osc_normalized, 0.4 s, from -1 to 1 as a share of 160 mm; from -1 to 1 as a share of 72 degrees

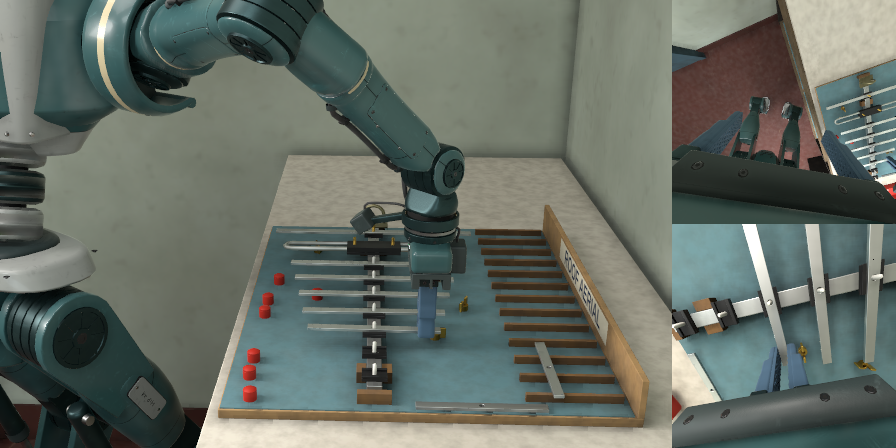R 143 -574 47, 0 0 -100, 84 55 0, 11. L 352 -10 337, 0 0 -100, 0 -100 0, 110. Base. Camera -775 -1076 564, 77 54 -34, 57 -82 0

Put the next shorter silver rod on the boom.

[-0.001, 0.000, -0.003, 0.000, 0.000, 0.000, 0.53, 0.000, 0.000, 0.000, 0.000, 0.000, 0.000, -1.00, 0.000, 0.000, 0.000]
